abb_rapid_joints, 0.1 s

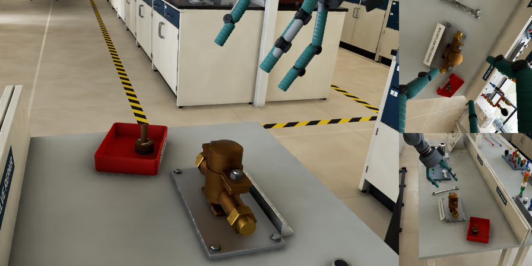R joints -30 25 5 140 9 1 15, 584 116 238, 56 6 -83, 25 94 23, 128. Torso joints 812. Camera 837 646 396, -28 -86 -42, -96 29 6
MoveAbsJ [-30.1,24.8,5.0,139.6,8.8,1.5,14.6], vmax, fine, tool0;
g_MoveTo 128.0;
Set_torso [811.5];

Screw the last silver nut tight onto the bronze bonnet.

Stop;
